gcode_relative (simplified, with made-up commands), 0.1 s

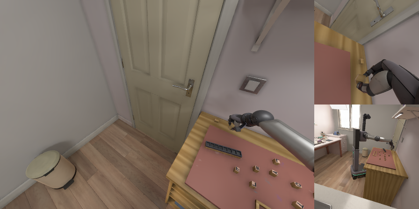R 543 -437 929, 2 -14 -99, 99 10 0, 8, tips 13 25 104, 13 54 105, 5 37 55, -8 35 49. Base. Head 0 40. Camera 136 -3 1442, 76 0 -64, 0 -100 0

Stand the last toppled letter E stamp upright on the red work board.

G91 G1 X-14.9 Y-8.2 Z-0.4 A5.2 B0.3 C-2.5 S0.0
M100 (thumb) -0.1 -1.4 0.5
M100 (middle) 0.0 0.0 1.5
